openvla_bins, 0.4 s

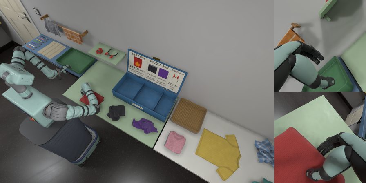R -556 38 1612, 14 62 77, -85 -32 42, 44, tips 13 11 104, 18 67 105, 3 68 105. L -712 -220 1566, 25 12 96, -44 90 0, 43, tips 13 -11 104, 18 -67 105, 4 -68 105. Base. Camera 1385, 1 -56 -83

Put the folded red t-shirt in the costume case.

127 131 131 128 128 128 123 128 131 128 128 126 128 128 126 128 128 128 128 128 128 128 137 128 128 128 128 128 128 128 128 128 128 128 128
